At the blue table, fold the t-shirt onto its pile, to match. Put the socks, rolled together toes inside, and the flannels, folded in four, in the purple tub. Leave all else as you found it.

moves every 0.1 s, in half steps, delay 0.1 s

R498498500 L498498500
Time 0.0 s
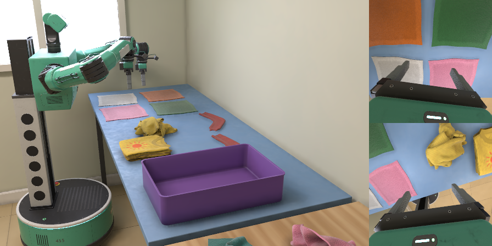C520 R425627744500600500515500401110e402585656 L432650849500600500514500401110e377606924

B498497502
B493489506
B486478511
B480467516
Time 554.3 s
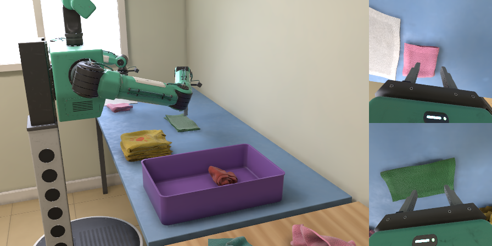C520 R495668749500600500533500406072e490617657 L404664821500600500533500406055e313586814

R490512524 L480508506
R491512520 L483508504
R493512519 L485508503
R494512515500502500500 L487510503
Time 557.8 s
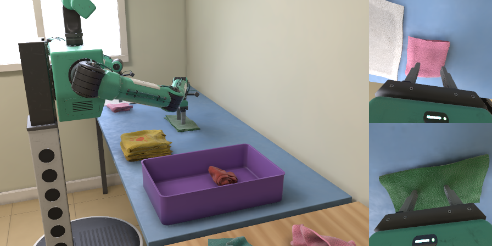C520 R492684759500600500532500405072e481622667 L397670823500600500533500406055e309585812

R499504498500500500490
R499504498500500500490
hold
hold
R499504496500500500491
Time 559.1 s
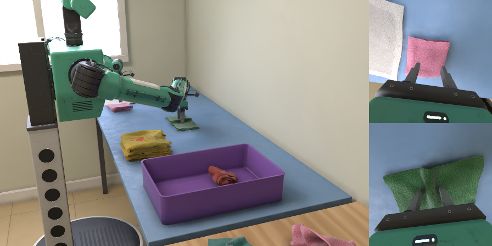C520 R492684759500600500532500405046e481623667 L397670823500600500533500406055e310585812

R499504496498500500490
hold
R499504498500500500504
R499506498500500500494
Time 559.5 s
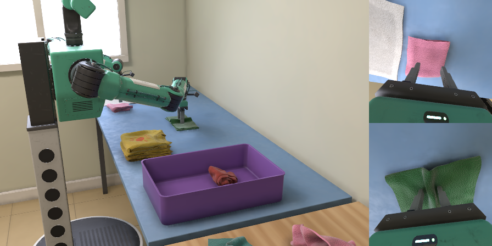C520 R492684759500600500532500405037e481623667 L397670823500600500533500406055e310585812

R499504496
hold
hold
R499504498500500500490
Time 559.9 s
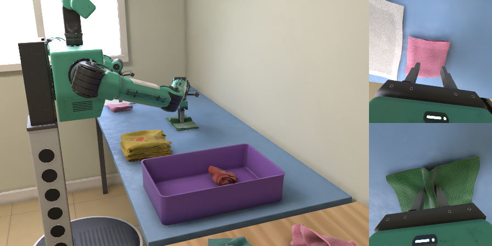C520 R492684759500600500532500405031e481623667 L397670823500600500533500406055e310585812

R499504496500500500490
hold
hold
R500506498500500500490
R500504498500500500490
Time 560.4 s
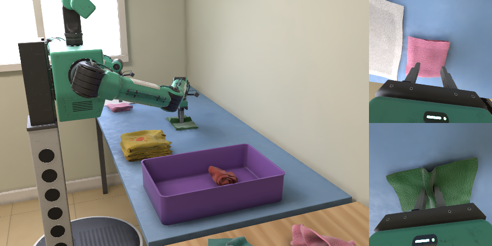C520 R492684759500600500532500405015e481623667 L397670823500600500533500406055e310585812

hold
hold
R499504496500500500493
R499504496500500500493
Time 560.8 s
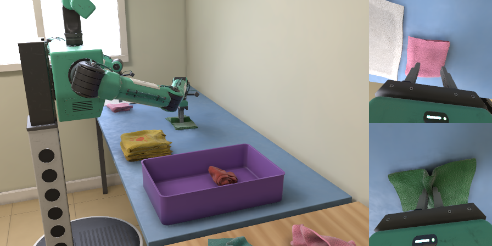C520 R492684759500600500533500405013e481622667 L397670823500600500533500406055e310585812

hold
hold
R499504498500500500494
R499504498500500500494
R499504496500500500495
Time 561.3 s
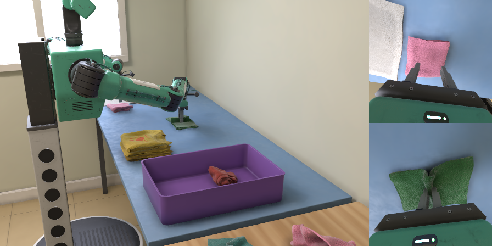C520 R492683759500600500533500406010e481622667 L397670823500600500533500406055e310585812

R499504496500500500495
R499504498500500500495
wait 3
R499486498
R499472496
R501460496
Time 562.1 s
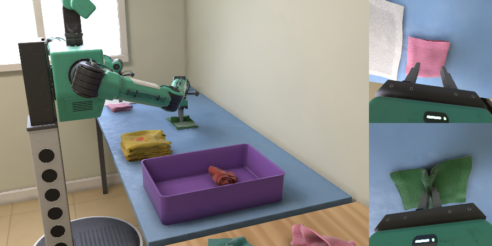C520 R492681759500600500533500406010e482622667 L397671823500600500533500406055e310585812

R499450496
R497442497
R499440494
R503438488
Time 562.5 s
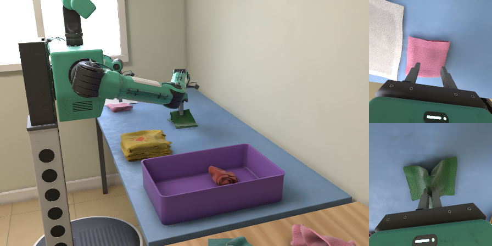C520 R493669759500600500533500406010e484617666 L397670823500600500533500406055e309585812

R504440482e517472490
R506444477e520472486
R507450473
R506458475
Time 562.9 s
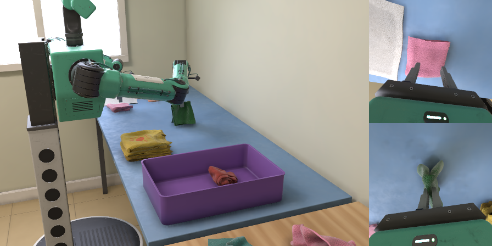C520 R494657754500600500533500406010e489612662 L397670823500600500533500406055e309585812

R505466479
R503480488
R501492494
hold
